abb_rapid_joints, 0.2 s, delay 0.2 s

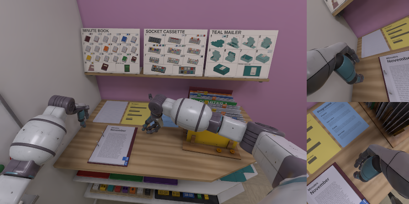R joints 55 49 -53 97 57 -83 141, 714 -276 96, 29 60 -74, -7 -76 -64, 14, tips 22 41 153, 34 75 154, 9 76 154. L joints 60 14 -37 72 25 -69 19, 896 65 156, 5 -2 -100, -98 20 -6, 52, tips 21 -22 153, 30 -94 154, 6 -95 154. Torso joints 556. Base. Head -26 34. Camera 126 -39 735, 75 -36 -56, -44 -90 0
T_ROB_R: MoveAbsJ [54.6,49.4,-52.7,96.5,56.9,-83.1,140.8], vmax, fine, tool0;
T_ROB_R: g_MoveTo 14.3;
T_ROB_R: Set_thumb [21.6,40.6,153.3];
T_ROB_R: Set_index [33.8,75.1,154.2];
T_ROB_R: Set_middle [9.2,75.5,154.2];
T_ROB_L: MoveAbsJ [59.6,14.2,-36.8,72.1,25.2,-69.0,19.3], vmax, fine, tool0;
T_ROB_L: g_MoveTo 51.7;
T_ROB_L: Set_thumb [21.4,-22.1,153.2];
T_ROB_L: Set_index [29.7,-94.0,154.3];
T_ROB_L: Set_middle [5.5,-94.5,154.0];
Set_torso [555.6];
Set_base [0.0,0.0,0.0];
Set_head [-25.9,34.0];

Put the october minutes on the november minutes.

T_ROB_R: MoveAbsJ [58.4,55.5,-57.8,104.0,47.2,-88.3,127.6], vmax, fine, tool0;
T_ROB_R: g_MoveTo 15.0;
T_ROB_R: Set_thumb [21.6,40.4,153.3];
T_ROB_R: Set_index [34.0,75.8,154.1];
T_ROB_L: MoveAbsJ [59.6,14.2,-36.8,72.2,25.1,-69.0,19.3], vmax, fine, tool0;
T_ROB_L: g_MoveTo 52.0;
T_ROB_L: Set_thumb [21.2,-22.1,153.1];
T_ROB_L: Set_index [29.6,-94.0,154.3];
T_ROB_L: Set_middle [5.8,-94.1,154.5];
